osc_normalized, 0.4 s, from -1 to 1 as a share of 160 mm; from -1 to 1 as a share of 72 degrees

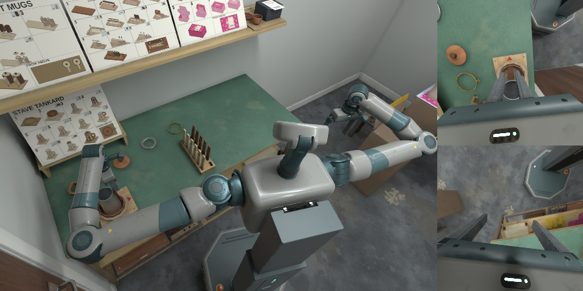R 336 -447 296, 0 0 -100, 0 100 0, 128. L 330 647 176, 1 -4 -100, -94 -35 0, 29. Base. Camera -332 374 1226, 60 -19 -78, -24 -97 6

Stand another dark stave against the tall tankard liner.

[0.000, 0.000, 0.000, 0.000, 0.000, 0.000, -1.00, 0.187, -0.611, 0.199, 0.017, -0.002, -0.065, 0.54, 0.000, 0.000, 0.000]
